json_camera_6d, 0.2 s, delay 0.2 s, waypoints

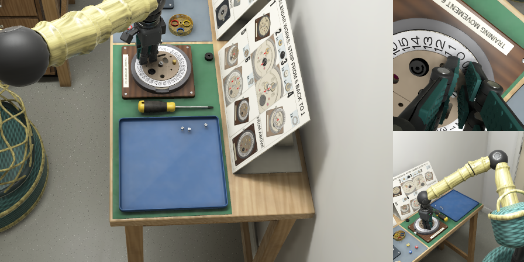R -144 -219 1705, -9 53 85, -38 -80 46, 11. Camera 1396, 7 -53 -85
{"arm": {"position": [-0.144, -0.219, 1.705], "rotation": [-0.919, 0.282, -0.275, -0.383, -0.802, 0.459], "gripper": 0.011}}

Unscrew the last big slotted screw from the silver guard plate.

{"arm": {"position": [-0.144, -0.227, 1.707], "rotation": [-0.995, -0.065, -0.069, 0.018, -0.850, 0.527], "gripper": 0.017}}
